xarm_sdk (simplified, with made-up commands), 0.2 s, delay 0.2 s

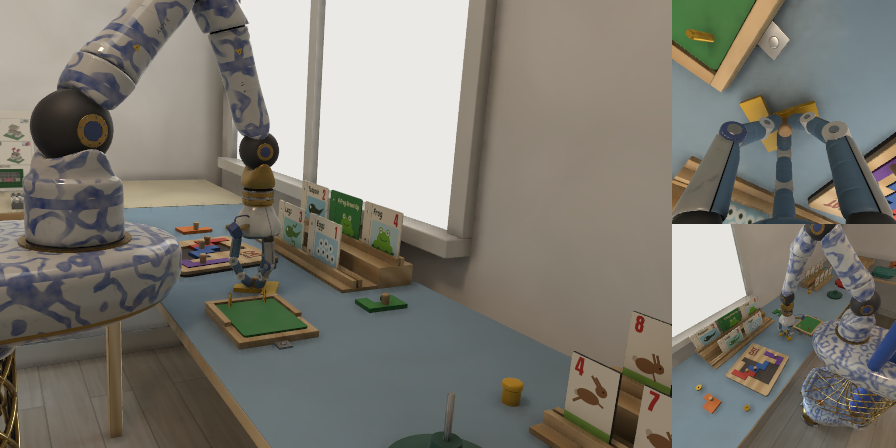R 398 53 765, 1 -1 -100, -10 100 -1, 9, tips 0 -11 146, 12 7 146, -11 6 146. Base. Camera -138 -970 1127, 56 80 -21, 82 -56 6
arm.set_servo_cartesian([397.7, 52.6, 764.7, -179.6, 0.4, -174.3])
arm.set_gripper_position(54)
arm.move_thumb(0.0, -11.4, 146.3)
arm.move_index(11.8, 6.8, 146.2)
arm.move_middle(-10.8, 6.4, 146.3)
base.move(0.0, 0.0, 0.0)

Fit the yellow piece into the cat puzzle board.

arm.set_servo_cartesian([399.8, 62.8, 788.5, -179.6, 0.4, -176.1])
arm.set_gripper_position(0)
arm.move_thumb(0.0, -0.3, 139.9)
arm.move_index(-3.4, -1.7, 136.8)
arm.move_middle(4.0, -1.8, 137.0)
base.move(0.1, 0.0, 0.0)
